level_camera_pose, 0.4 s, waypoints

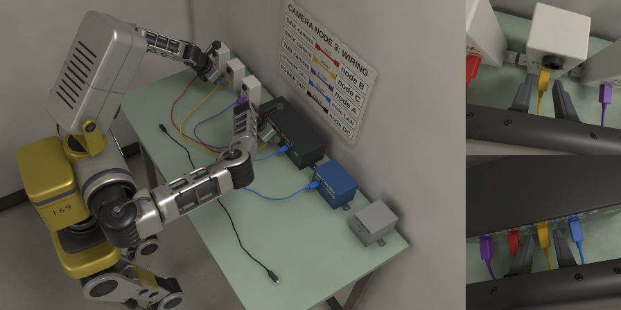R 142 1163 1019, 47 83 28, 51 0 -86, 30. L -30 1162 1301, 51 80 30, 51 0 -86, 30. Base. Camera 1222, 0 78 63, 100 -1 0
R536791505547583528551500414030 L493791575551580530551500414030 B500500500

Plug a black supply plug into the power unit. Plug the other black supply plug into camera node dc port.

R530784466554584510518501402030 L474784559534581548581500442030
